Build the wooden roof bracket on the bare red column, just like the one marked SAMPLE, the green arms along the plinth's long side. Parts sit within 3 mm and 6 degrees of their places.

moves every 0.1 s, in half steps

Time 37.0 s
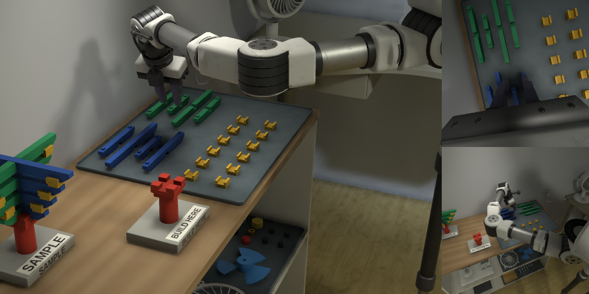C527 R470675651515593534592500460028e517618561

R496532615
R496534613
R496536607500498500500
R495538599
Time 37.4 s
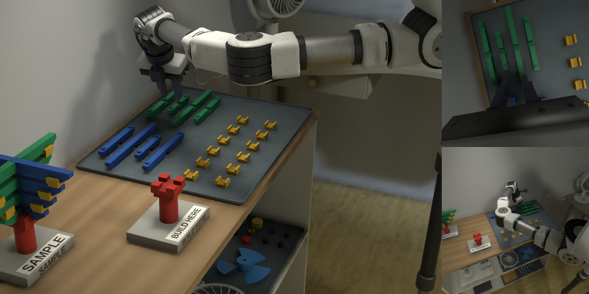C527 R469682674516593534592499460028e512621581

R496540582
R497540562
R498534539
R498526520
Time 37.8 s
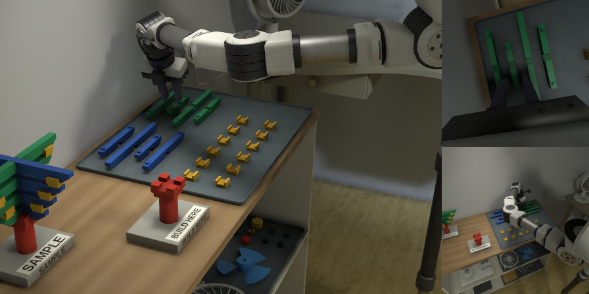C527 R468690687515593534592499461028e512625595

R500518506
hold
R500502500
hold
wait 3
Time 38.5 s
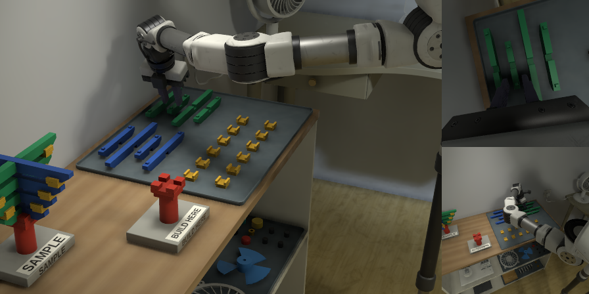C527 R468692688515593534592500461028e512626596

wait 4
R500508500
R499518498
R499526498
R498526501500502500500
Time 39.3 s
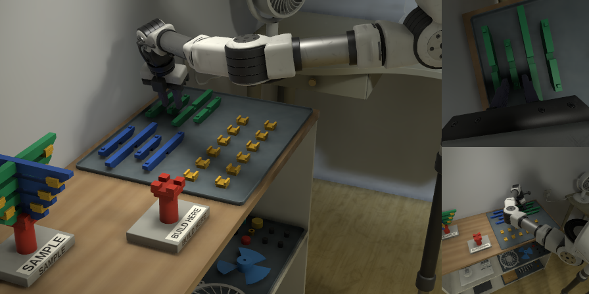C527 R468695687515593534592499461028e513627596

R500522500
R500516500
hold
hold
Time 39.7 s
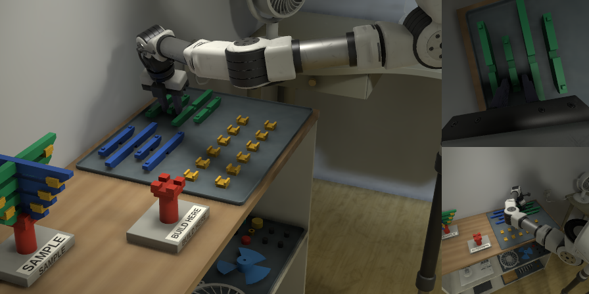C527 R468698688515593534592499460028e513629597

R500502500
R500502500500500500472
hold
hold
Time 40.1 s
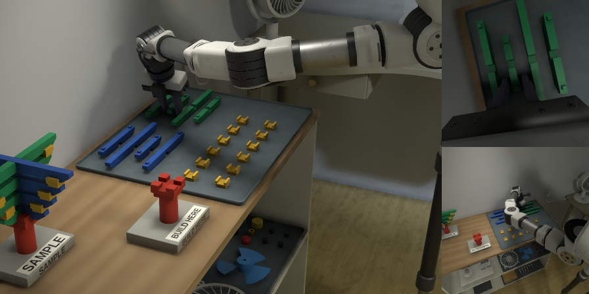C527 R468698688515593534592499460028e513629597

hold
hold
hold
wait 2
R500492500
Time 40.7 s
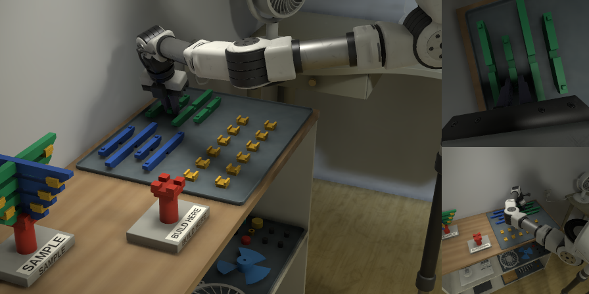C527 R468698688515593534592499460013e513629597

R500480500
R500462487
R501446464
R499438435
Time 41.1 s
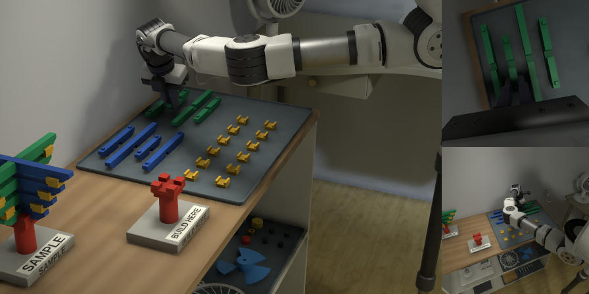C527 R468692685515593534592500460013e512626593

R500440411
R503450394
R503456387
R501462384
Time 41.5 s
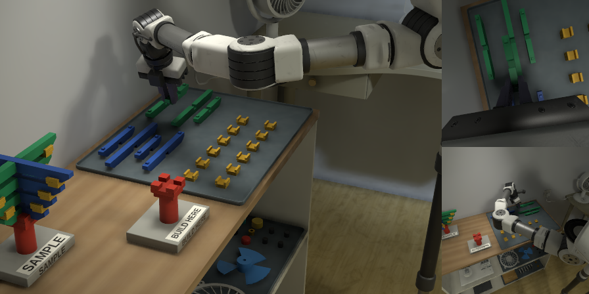C527 R468682668515593534592500460013e514621574

R501466384
R503470381
R503474381
R502476379
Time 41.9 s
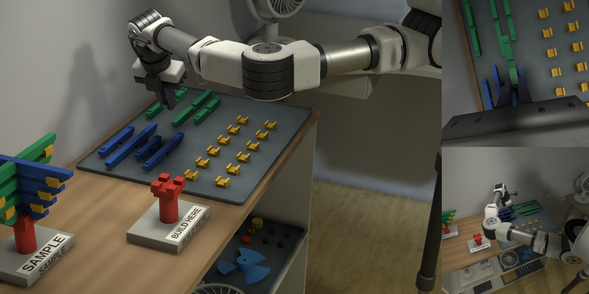C527 R469675642515593534592500460013e520618555

R503476381
R503478381
R501480382
R502482379
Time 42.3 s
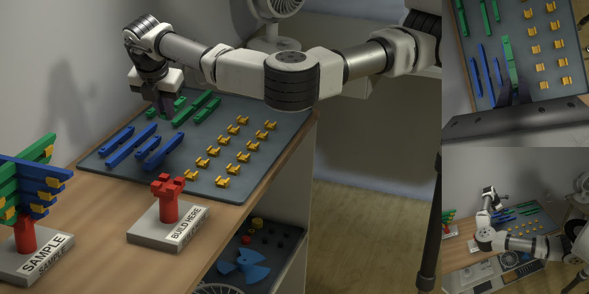C527 R469671618515593534592499460013e529616540

R502484379
R502486379
R502488379
R502488379
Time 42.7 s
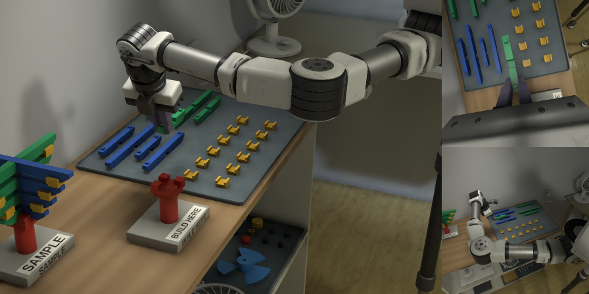C527 R470668594516593534592499460013e538615529

R502490379
R502492379
R502496379
R501502384
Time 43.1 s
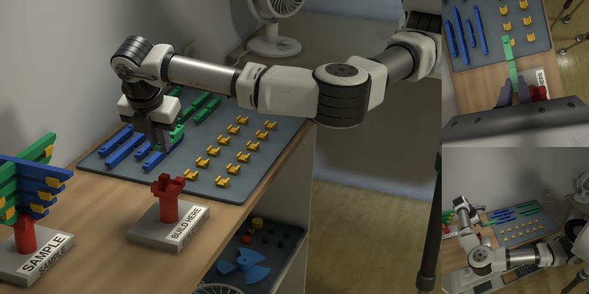C527 R470666570516593535592499460013e546614522

R502506392
R503512406
R503520425
R503524451
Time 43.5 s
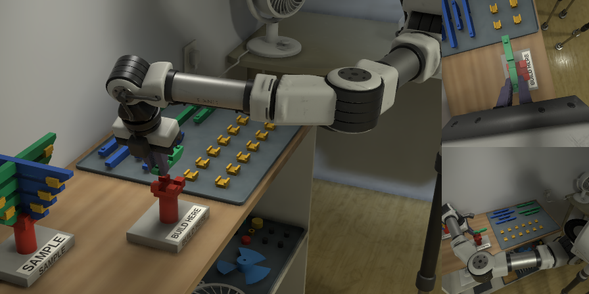C527 R470668551516593534592499460013e550615519

R500522475
R499516492
hold
hold
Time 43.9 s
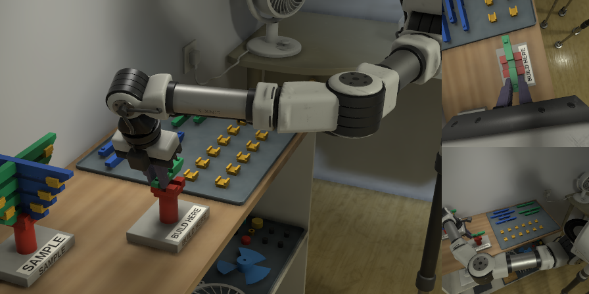C527 R470671548516593534592499460013e551617518

hold
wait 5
R498502501499500498500
hold
R500504500
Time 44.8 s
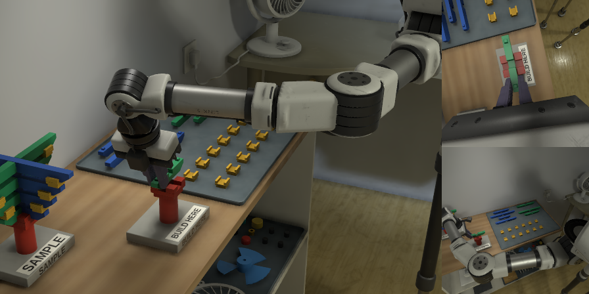C527 R470672548517593534592498460013e550617519

R500506500
R500508500
R500508500
R500508500
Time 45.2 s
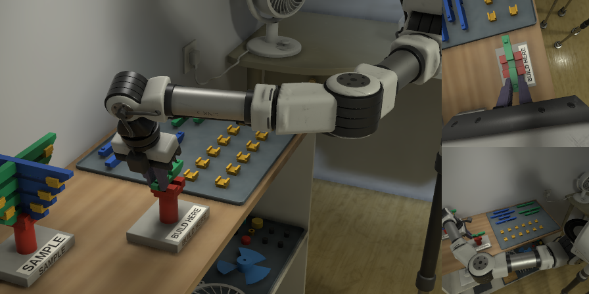C527 R470673548517593534592498460013e550617519

R500506500
R500506500
R500508500
hold
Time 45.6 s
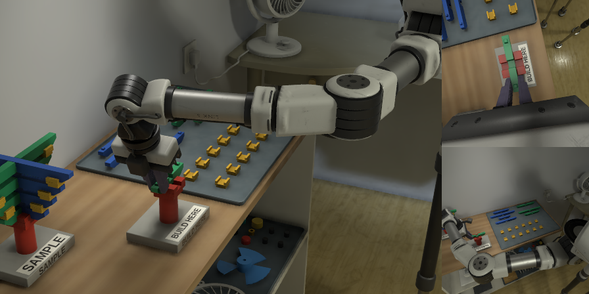C527 R470674548517593534592498460013e550618519

R500504500
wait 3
R500500500500500500515
hold
hold
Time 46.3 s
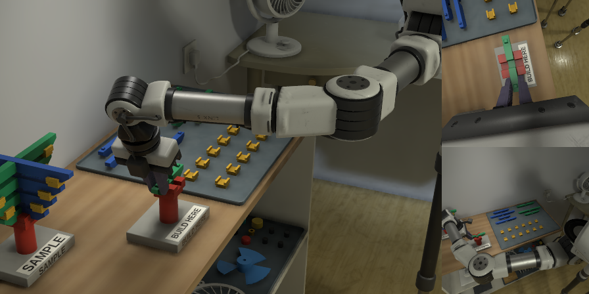C527 R470675548517593534592498460013e550618519

hold
hold
hold
R500494500
R500484500
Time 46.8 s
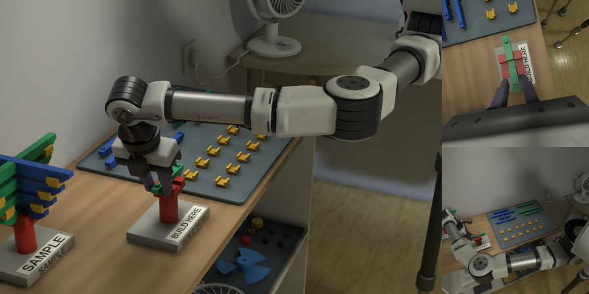C527 R470675548517593534592498460028e550618519

R499468504
R496456514
R492456539
R484470571
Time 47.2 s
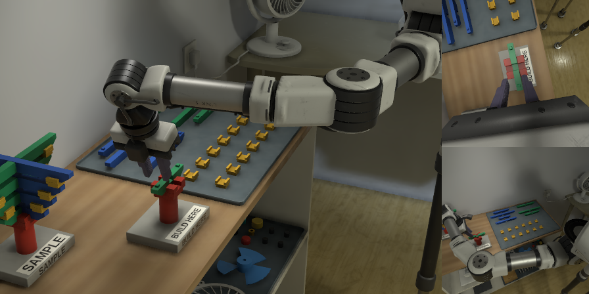C527 R470668549517593534592498460028e549615519

R477488596
R475502608
R476512611
R474518612501500502500
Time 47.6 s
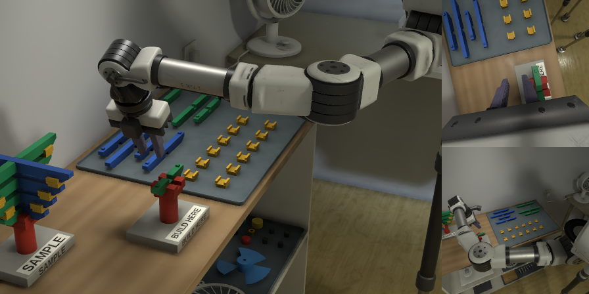C527 R465667571517593534592498460028e541615526

R474522612
R473526610
R475530608
R477534607
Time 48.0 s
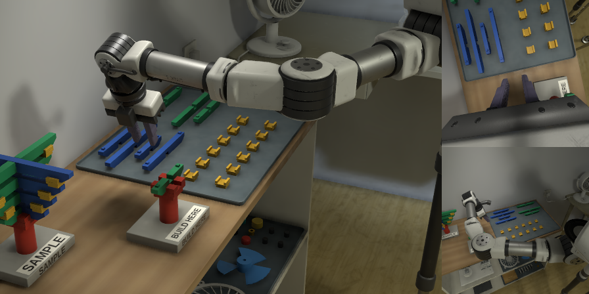C527 R460672593516593534592498460028e532617535

R477538607
R476542605501500502500
R478544598
R480546587
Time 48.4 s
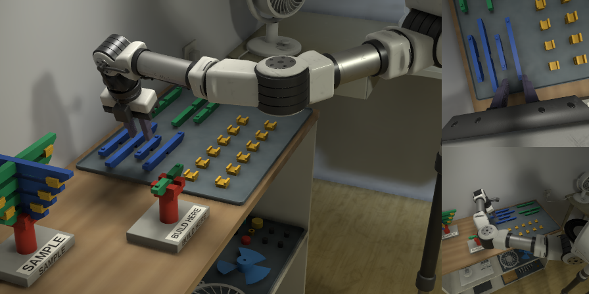C527 R455680614516593534592499460028e523621548

R483546569
R487546551
R493540530
R496530514
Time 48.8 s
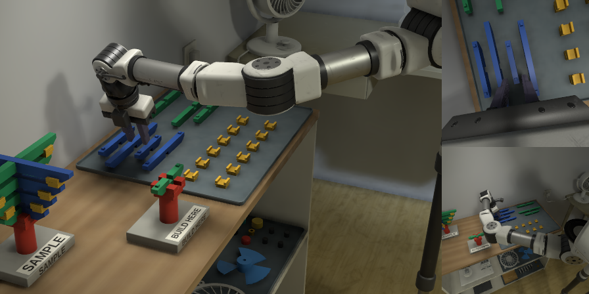C527 R452689625516593534592499460028e519625557

R499516504
R500506500
hold
hold
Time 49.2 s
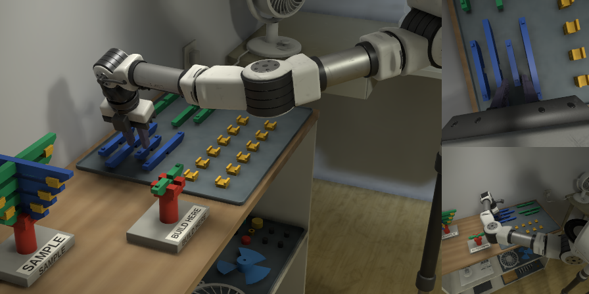C527 R452691625515593534592500460028e519627558

hold
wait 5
R501510502
R503522501
R503532501
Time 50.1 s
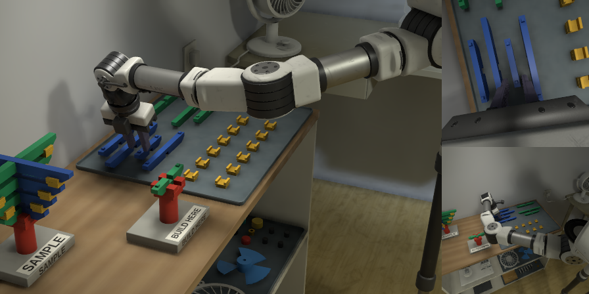C527 R453693625515593534592500460028e519628558

R503532501500498500500
R501524502
R500516500
R500508500
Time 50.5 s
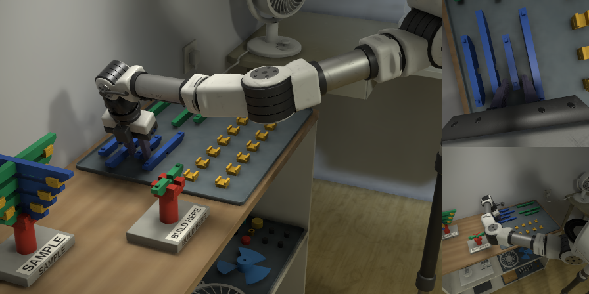C527 R453698625515593534592500461028e520630559

R500506500
hold
R500500500500500500472
hold
hold
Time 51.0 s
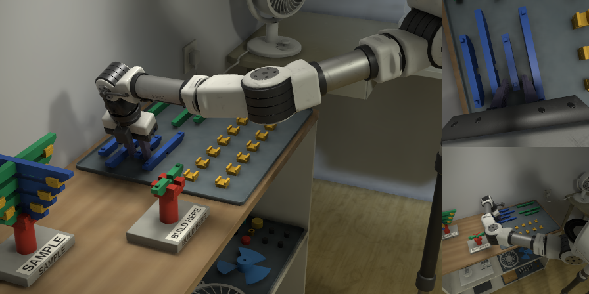C527 R453698626515593534592500461028e520630559

hold
hold
hold
R500498500
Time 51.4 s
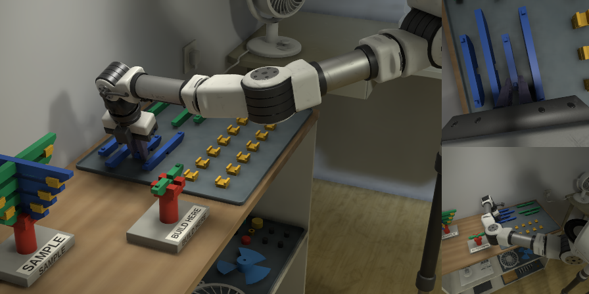C527 R453698626515593534592500461013e520630559

R500488500
R501476497
R505458484500490500500
R513446468500480500500
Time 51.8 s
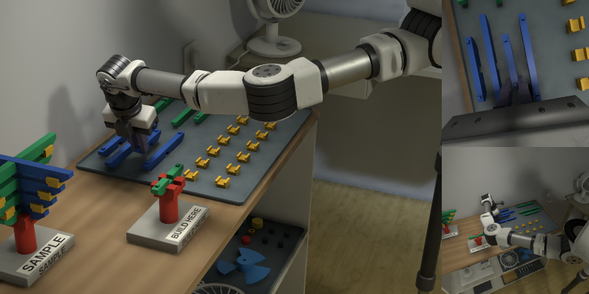C527 R453694625514593534593500462013e520628557

R518444454500470500500
R521450449500464500500
R521458444499462498500e543466427
R525462441501460497500e544470430
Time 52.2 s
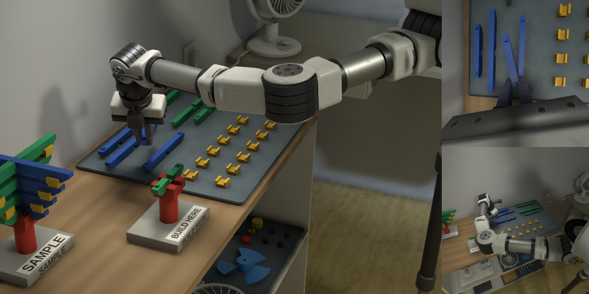C527 R458683613505593536599500488013e527622542

R526464439501460497500
R524464439500460500500
R524466439500460500500
R525470437500460500500
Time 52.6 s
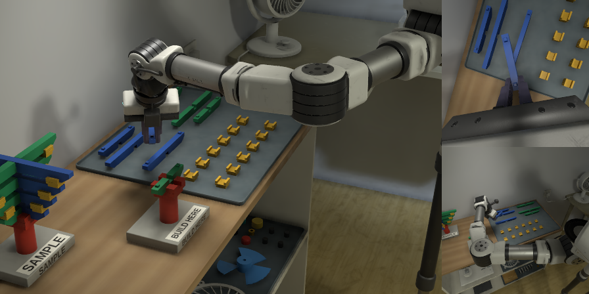C527 R463676601494593537599499517013e538617529

R527472434500460500500
R527472434500462500500
R527472434499460498500
R527474434499460498500
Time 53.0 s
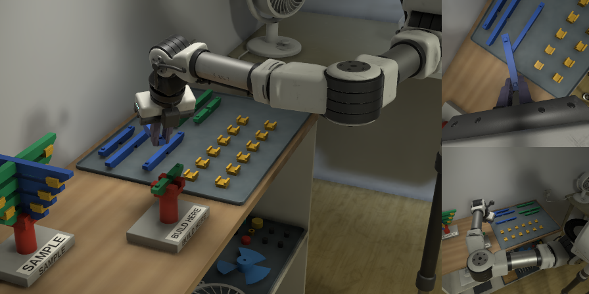C527 R468671588485593533590499543013e550612519

R527476434500460500500
R526478432500460500500
R528478432500460500500
R528480432500460500500
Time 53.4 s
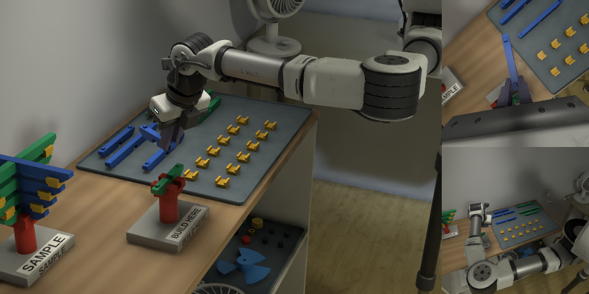C527 R474666575476593528575500566013e562607512

R529484429500460500500
R529486429499460498500
R529490429499460498500
R530496431500462500500
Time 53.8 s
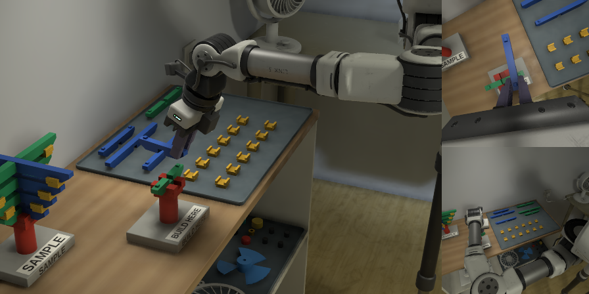C527 R480664561470593520554499584013e575602507

R526508439500468500500
R521518449500474500500
R513522468500484500500
R506520487500492500500
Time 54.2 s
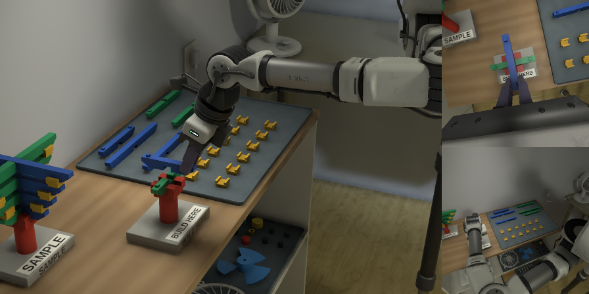C527 R483667552467593515540499592013e584602505

hold
R498504501
hold
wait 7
R498502501
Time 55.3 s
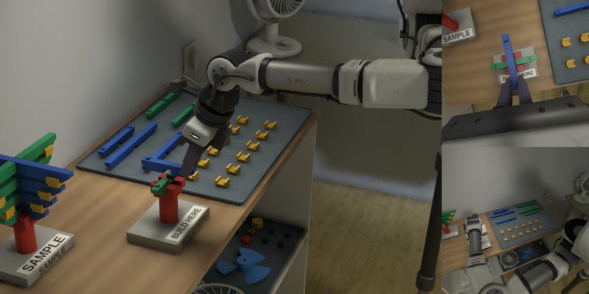C527 R483668552467593515539499592013e583602505

R496504501501500502500
R496516501
R498526501
R500526500
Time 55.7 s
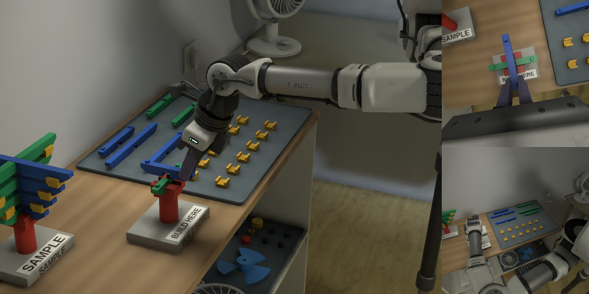C527 R483671552466593515539499592013e583604505

R500514500
R500508500
R500506500
R500508500
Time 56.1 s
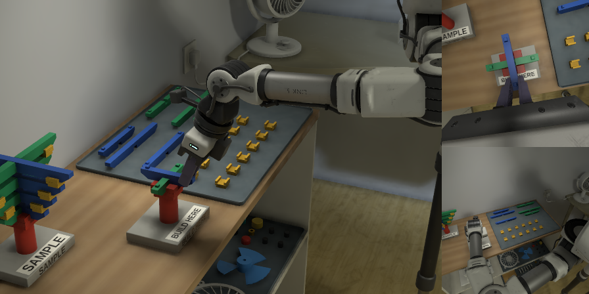C527 R483673552466593515539499592013e583605505

R500508500
R500508500
R500508500
hold
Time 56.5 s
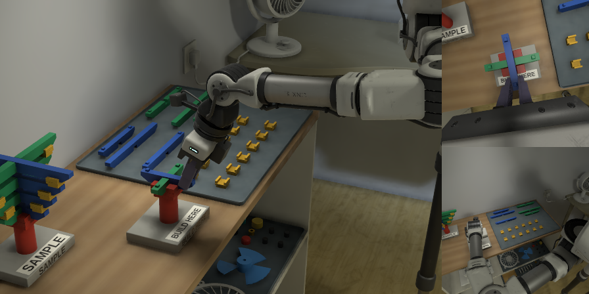C527 R483675552466593515539499592013e583606505

hold
hold
R500502500500500500515
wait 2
R500500500
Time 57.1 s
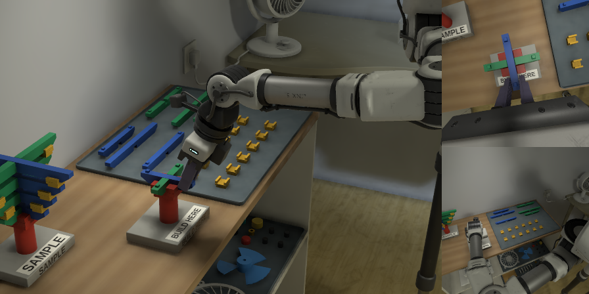C527 R483675552466593515539499592017e583606505

hold
hold
R500498500
R500488500
